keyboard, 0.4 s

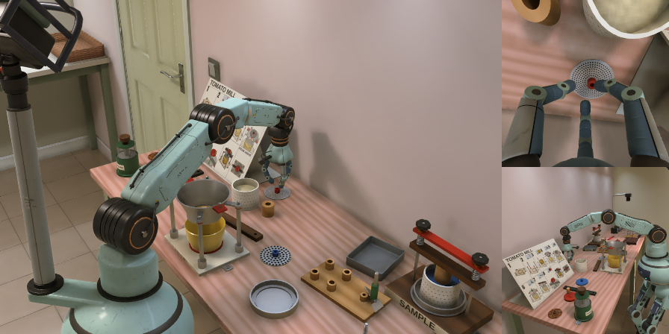R 94 983 1649, 0 100 0, -24 0 97, 34, tips 0 -25 146, 21 12 147, -21 12 147. Base. Camera 1043, 0 49 87, 100 0 0

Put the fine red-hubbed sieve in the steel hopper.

> a3 f7 w14
